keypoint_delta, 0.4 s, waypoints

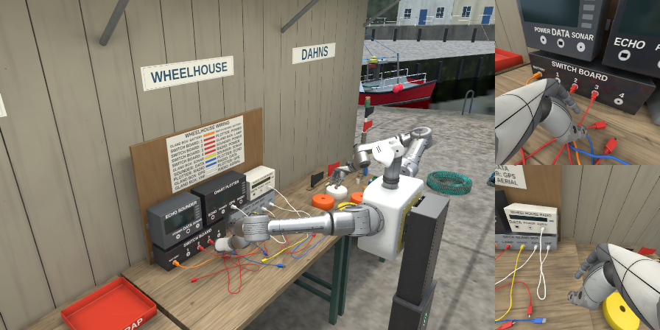R 491 917 1868, -39 91 -17, -40 0 92, 16, tips 15 28 134, 16 73 135, 7 47 80, -11 44 71. L -156 1107 1538, 1 77 64, 100 0 -2, 16, tips 15 -28 134, 16 -74 136, 6 -47 80, -11 -43 71. Base. Camera 1168, -1 38 92, 100 3 0

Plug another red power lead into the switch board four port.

R500500500498500505501500497t500499500i500500500m500500500r500500499 L494522543507499497516499502t500500500i500500500m500500500r500500500 B500500500
